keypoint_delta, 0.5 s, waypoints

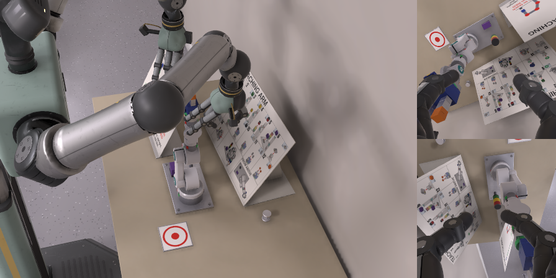R 70 1009 1070, -7 98 18, -98 -3 -21, 32, tips 0 -26 145, 23 98 133, 0 25 146, -23 98 133. L -72 960 1247, 0 100 1, 29 -1 96, 65, tips 0 42 145, 23 -102 129, 0 -41 147, -23 -102 129. Base. Camera 1432, 2 71 71, 100 -3 0

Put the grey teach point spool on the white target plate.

R569633466516489537490490543t500493500i500505496m500505500r500505495 L547465411457500504543499491t500500500i500500500m500500500r500500500 B500500500
